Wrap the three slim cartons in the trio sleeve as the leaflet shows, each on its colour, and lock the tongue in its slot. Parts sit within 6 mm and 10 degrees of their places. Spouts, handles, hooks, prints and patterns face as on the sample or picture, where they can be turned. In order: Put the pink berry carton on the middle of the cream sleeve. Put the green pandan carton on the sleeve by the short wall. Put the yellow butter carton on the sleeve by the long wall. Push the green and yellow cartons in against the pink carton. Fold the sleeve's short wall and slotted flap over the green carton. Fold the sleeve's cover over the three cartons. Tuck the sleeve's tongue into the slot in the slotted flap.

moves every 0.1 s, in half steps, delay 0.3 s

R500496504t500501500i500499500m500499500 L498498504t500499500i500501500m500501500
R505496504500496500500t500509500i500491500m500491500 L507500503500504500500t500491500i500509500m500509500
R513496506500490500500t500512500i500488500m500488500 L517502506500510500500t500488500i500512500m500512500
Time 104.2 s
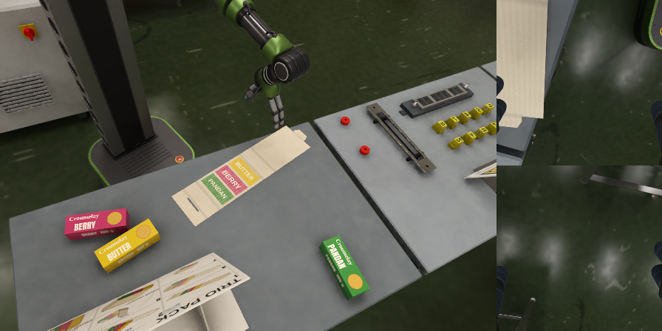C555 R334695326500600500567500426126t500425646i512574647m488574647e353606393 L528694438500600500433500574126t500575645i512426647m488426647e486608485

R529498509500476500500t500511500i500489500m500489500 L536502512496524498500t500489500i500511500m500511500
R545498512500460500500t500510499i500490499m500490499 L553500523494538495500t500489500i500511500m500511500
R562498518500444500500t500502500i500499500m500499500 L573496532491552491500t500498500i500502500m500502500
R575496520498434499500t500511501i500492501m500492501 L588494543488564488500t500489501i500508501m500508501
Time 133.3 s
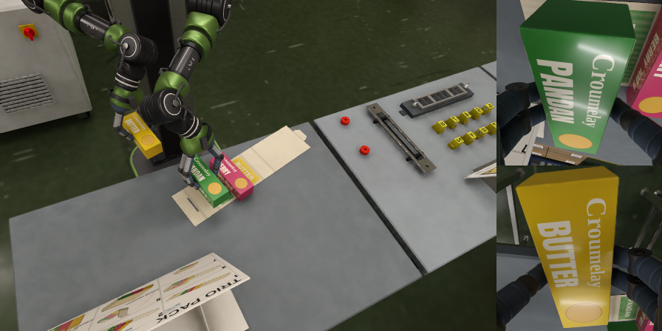C555 R437691406516597480577501563046t500468645i512531646m488531646e370627474 L487691370517590459580512559047t500532645i512468646m488468646e486622463

hold
hold
hold
hold
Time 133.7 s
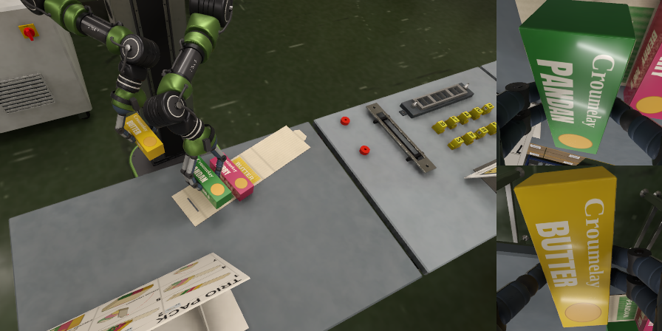C555 R438691405516597480577501564046t500468645i512531646m488531646e370627474 L488692369516590460580512559047t500532645i512468646m488468646e486622463

hold
L502512501
R501498503 L499526502
L496548503499500497500
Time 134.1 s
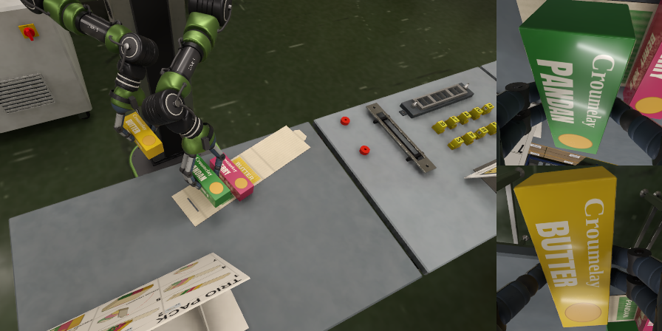C555 R437691406516597480577501564046t500468645i512531646m488531646e370627474 L487692369517590459580512559047t500532645i512468646m488468646e486622463

L496562503
L498562504
L501552503
L501536503
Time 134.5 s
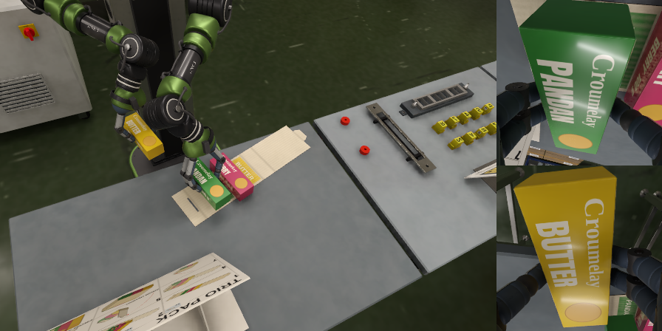C555 R438691405516597480577501564046t500468645i512531646m488531646e370627474 L487696369517590459580512559047t500532645i512468646m488468646e485622462

L501524503
L501512503
hold
hold
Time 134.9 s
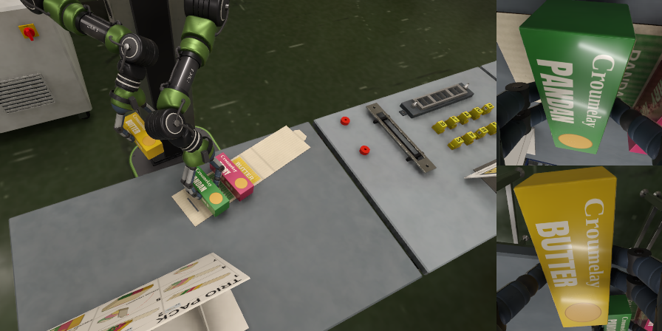C555 R437691405516597480577501564046t500468645i512531646m488531646e370627474 L487706369518590459580511559047t500532645i512468646m488468646e483618457

hold
hold
L501498503
hold
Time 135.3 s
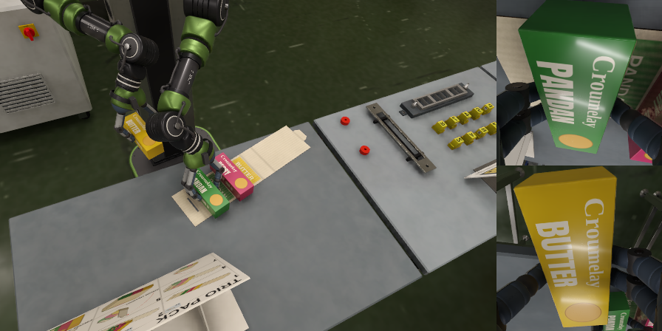C555 R438691406516597480577501564046t500468645i512531646m488531646e370627474 L487707369517590459580511559047t500532645i512468646m488468646e483618457

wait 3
L501498503
hold
hold
Lt500494499i500506499m500506499
L501500503t500498500i500502500m500502500
Lt500501500i500499500m500499500
Lt500502500i500497500m500497500
Lt500503500i500496500m500496500
Lt500504500i500496500m500496500
Lt500507500i500494500m500494500
L499498502
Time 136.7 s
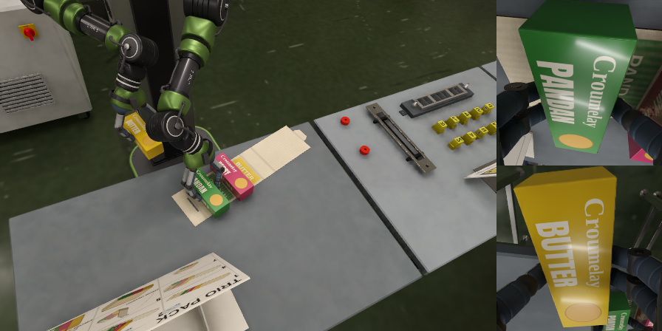C555 R437691406516597480577501564046t500468645i512531646m488531646e370627474 L487707369517590459580511559051t500534645i512466647m488466647e483618456

hold
hold
L501496503
L501486503
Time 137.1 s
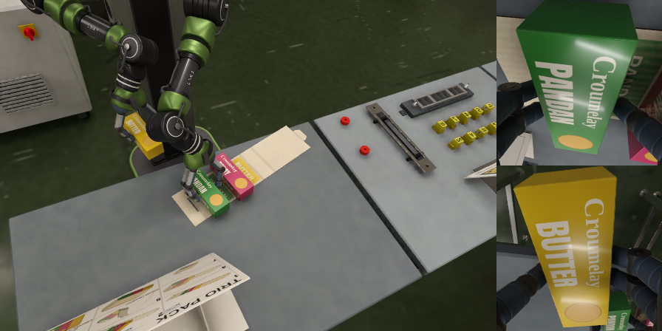C555 R437691405516597480577501564046t500468645i512531646m488531646e370627474 L487707369518590459580511559063t500540645i512460647m488461647e483618456

L503474504
L507458510
L515446520
L531440539503498499500
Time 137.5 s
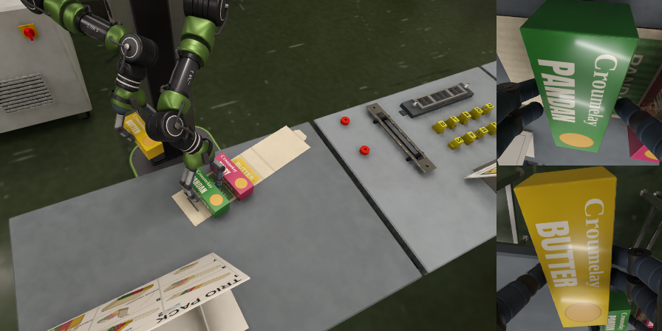C555 R437691405516597480577501564046t500468645i512531646m488531646e370627474 L487706369517590459580511559064t500541645i512460646m488460647e484618457

R503498504 L548442558504498497500
R508498502 L567450582504498495500
R520498500 L584458599504496495500
R540498494502498496500 L593464612505496494500
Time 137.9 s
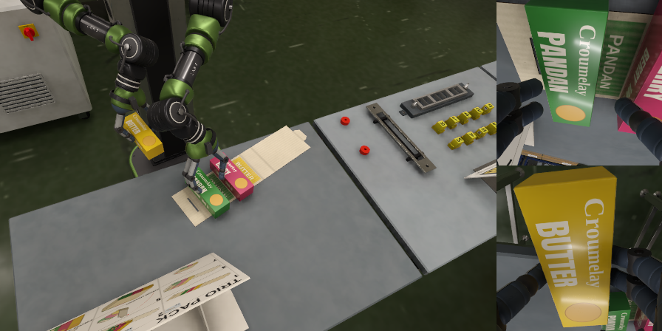C555 R437691405516597480577501564046t500468645i512531646m488531646e370627474 L490698372518590460580511559064t500541645i512460646m488460647e486623464

R563500488503498493500 L596468616505496494500
R591500481507496490500 L596468616505496494500
R613502476508496488500 L596468616507496494500
R628500472509494486500 L597468614507494494500
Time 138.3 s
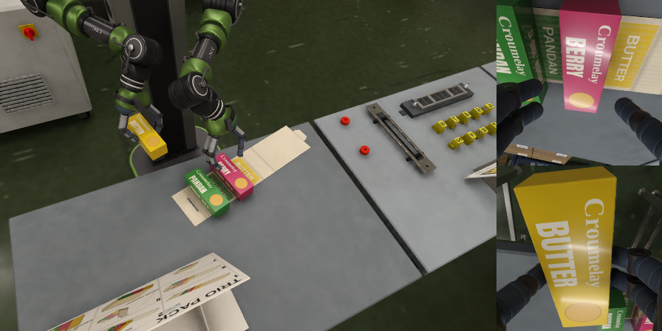C555 R442691405517597480577499564046t500468645i512531646m488531646e372628472 L504690388521590463579507561064t500541645i512460646m488460647e492631481

R634500472509494486500 L596468616508494493500
R638500474508496488500 L596468616506494492500
R644500479504498491500 L594468615506496492500
R652500487 L594466615505496494500
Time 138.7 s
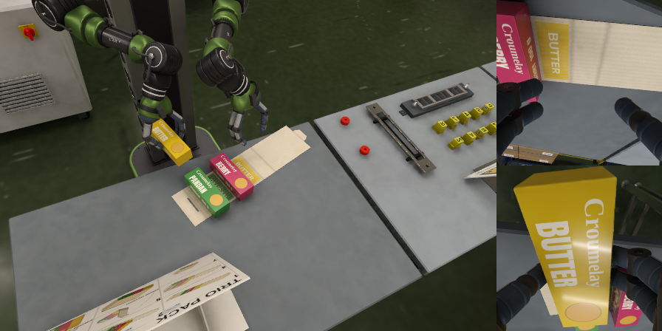C555 R464692399525596486574490566046t500468645i512531646m488531646e388634462 L523684410524591467577502563064t500541645i512460646m488460647e498635503

R658498492497500501500 L592466614505496494500
R667496501494502508500 L592468614506496492500
R668496508490504513500 L591468611506496492500
R655506513490504513500 L585472602506496492500
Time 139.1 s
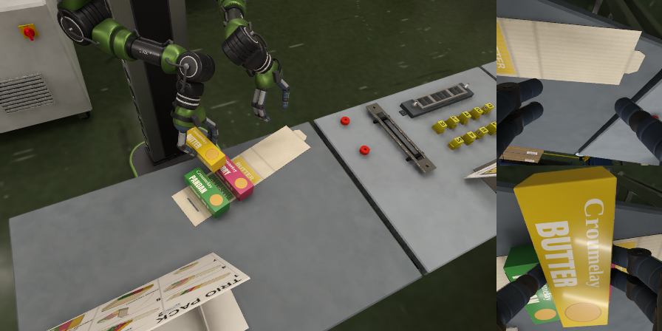C555 R486692396529595488573486566046t500468645i512531646m488531646e402635454 L537680427528591470576498565064t500541645i512460646m488460647e497635516

R628518514488504512500 L573474589505496494500
R583534510 L553480567504496495500
R546542506 L532486546
R517540501 L513492524502498496500
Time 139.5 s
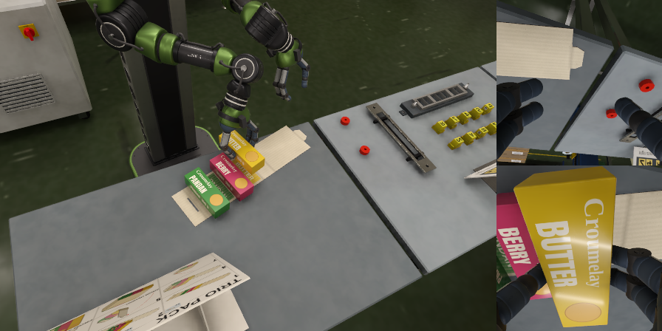C555 R514693397521596483575495565046t500467645i512531646m488531646e430630445 L553675445531591474575493566064t500541645i512460646m488460647e491633527

R502528501 L502496510
R497516501 L499496502
hold
hold
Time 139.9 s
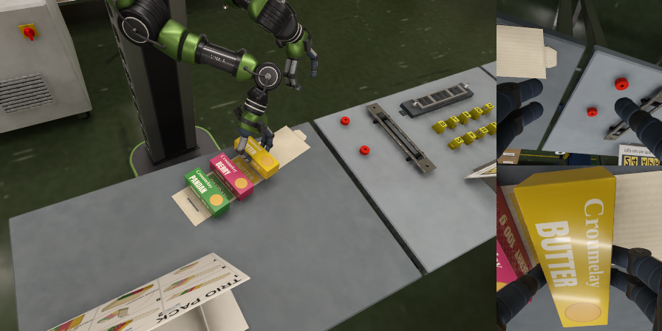C555 R523700398519596480576499565046t500467645i512531646m488531646e445624442 L559673453533591476574491567064t500541645i512460646m488460647e486632530

hold
hold
hold
hold
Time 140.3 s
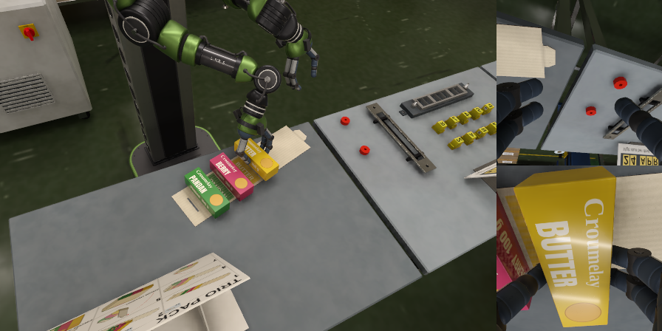C555 R523701398519596480576499565046t500467645i512531646m488531646e445624442 L559672453534591476574491567064t500541645i512460646m488460647e486632530

hold
R494498499 L494498499
hold
hold
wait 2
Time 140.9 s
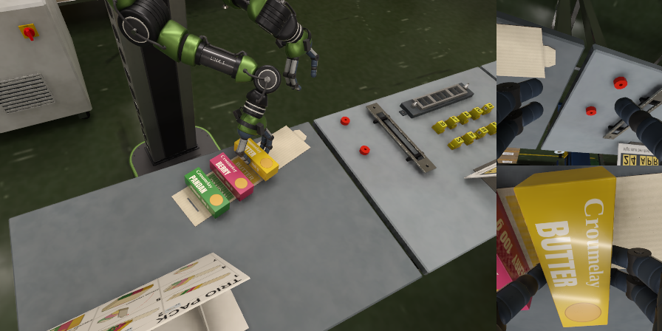C555 R522701398519596480576499565046t500467645i512531646m488531646e445624442 L559672453534591476574491567064t500541645i512460646m488460647e486632530

R498504499500502500500
R498512499502502501500
R500522500
R499526502
R499524502
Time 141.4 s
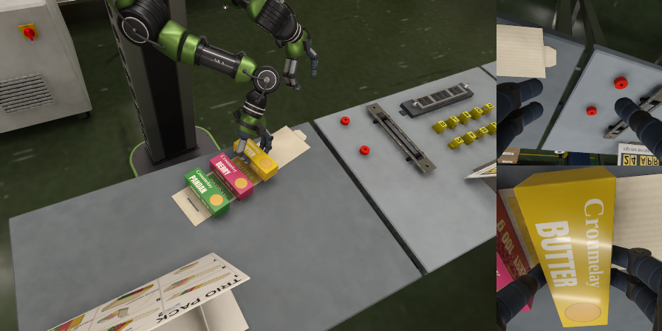C555 R522702397519596480576499564046t500467645i512531646m488531646e445624442 L559672452534591476574491567064t500541645i512460646m488460647e487632530

R497518501
hold
R497502501
hold
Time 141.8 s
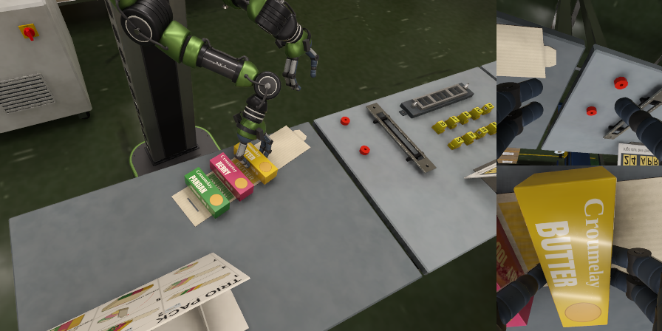C555 R522706397518596480577498564046t500467645i512531646m488531646e447623441 L559672452534591476574491567064t500541645i512460646m488460647e487632530

hold
Rt500505499i500496499m500496499
Rt500499500i500499500m500499500
Rt500498500i500502500m500502500
R497500501501502498500t500497500i500503500m500503500
Rt500497500i500504500m500504500
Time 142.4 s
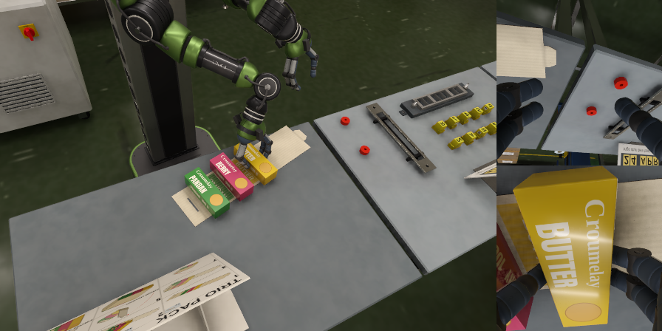C555 R522707397518596480577499564047t500467645i512531646m488531646e447622441 L559672452534591476574491567064t500541645i512460646m488460647e487632530

Rt500493500i500508500m500508500
R498498499500500500500
Ri500505500m500505500
hold
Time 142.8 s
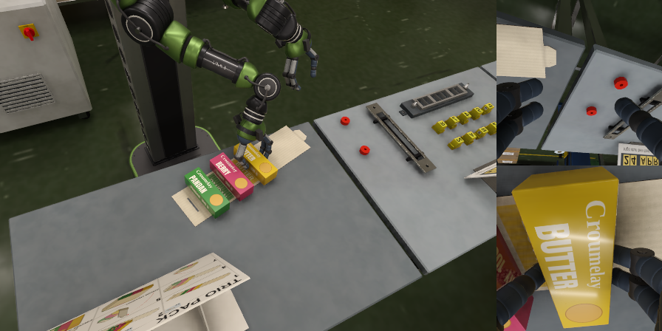C555 R522707398519596481577498564052t500464645i512534646m488534647e447623441 L559672452534591476574491567064t500541645i512460646m488460647e487632530

hold
R497492501
R497484501
R494470499501500498500 L495502496
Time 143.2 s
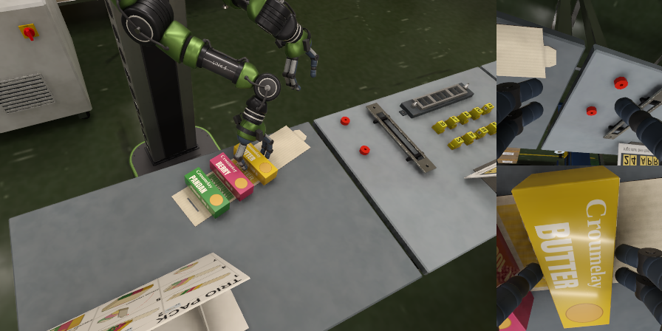C555 R522707397518596481577498564064t500459645i512540646m488540647e448622441 L559672452534591476574491567064t500541645i512460646m488460647e487632530

R489458495502498496500 L493508486
R475434484505496489500 L488522468
R454404470508492482500 L482538449
R428386451514488471500 L475556426
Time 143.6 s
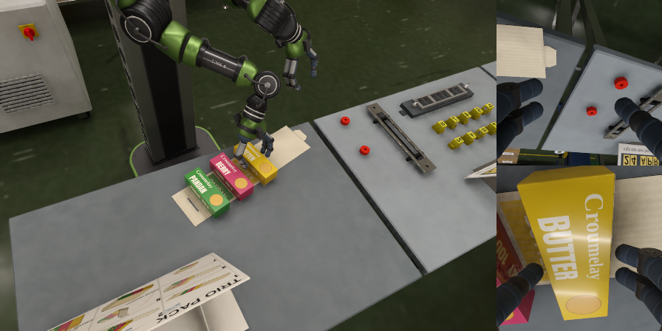C555 R522704397519596481577498564065t500458645i512540646m488540647e446623441 L559673452534591476574491567064t500541645i512460646m488460647e487632530

R404384435518482462500 L471568407
R384416422519480454500 L468578394
R374462415519478449500 L466584389
R378520416517478449500 L466582394
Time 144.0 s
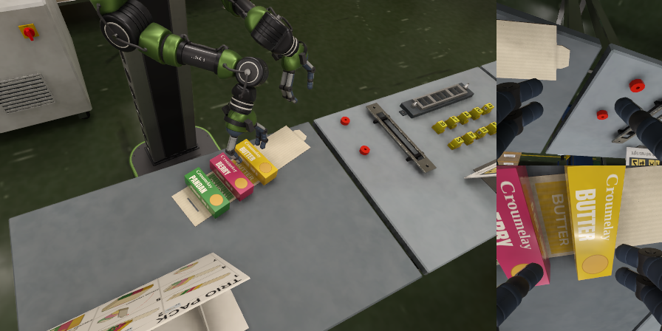C555 R515689392531594488573485567065t500458645i512540646m488540647e433629442 L556680443534591476574490567064t500541645i512460646m488460647e491633526

R391572427516482452500 L468574403
R411602441513486458500 L468566417
R429612454510490465500 L469558426
R452594471506492472500 L466550436
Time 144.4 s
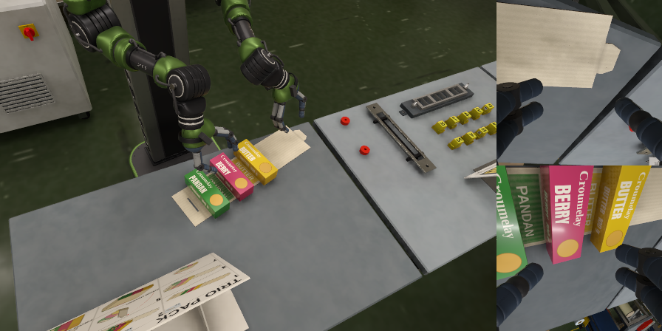C555 R493685377560580506553455572065t500458645i512540646m488540647e408635447 L550696422534591476573490567064t500541645i512460646m488460647e498635507

R475564488504496478500 L463538443
R496552514506496487500t500489502 L461528451
R515544534t500480504 L459518456
R530540545t500474504 L462510464
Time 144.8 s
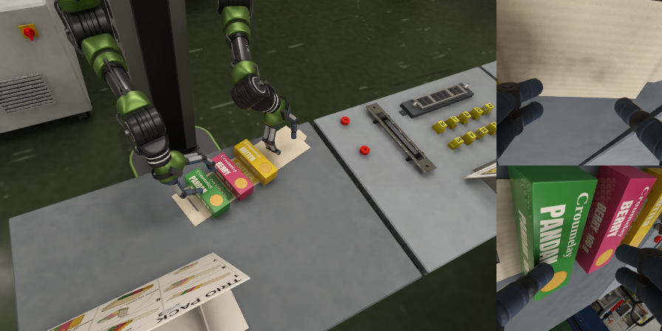C555 R485698369574566512538444573049t500474642i512540646m488540647e406635447 L544705411534591476573490567064t500541645i512460646m488460647e500634494

R536540550t500470505 L467504471
R534540549t500466504 L479502479
R529540542t500462504 L489502486
Rt500459503 L497504492
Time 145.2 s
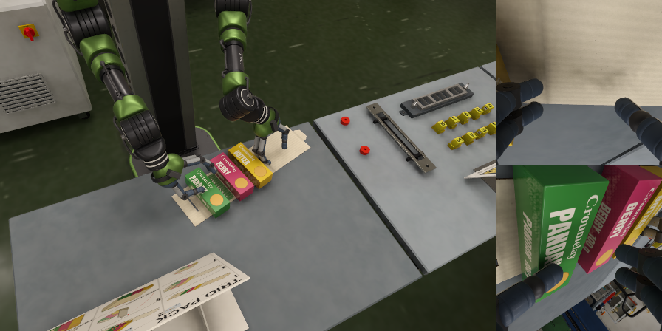C555 R487699371576564511536444574046t500477641i512540646m488540647e406635448 L537707404534591476574490567064t500541645i512460647m488460647e499632487

Rt500458502 L500506496
R502544519509498504500t500458501 L504508497
R491546509508500506500t500457500 L505512498
R475546493507502510500t500457500 L505512498i500499500
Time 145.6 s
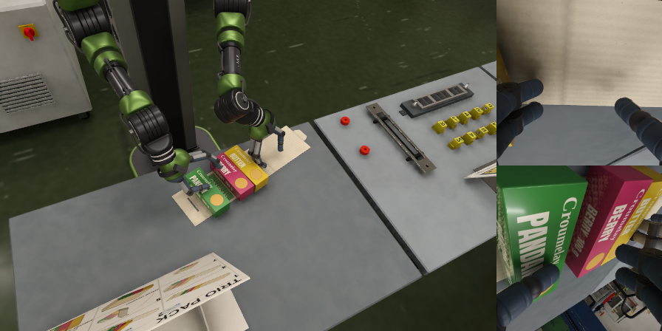C555 R489698374576564511537444574050t500473642i512540646m488540647e405635449 L535707402534591476573490567064t500541645i512460647m488460647e499632486

R456544477505504513500t500455499 L505512498
R438542462502506514500t500452499
R423540453501508516500t500449498
R424542451499508517500 Li500502501
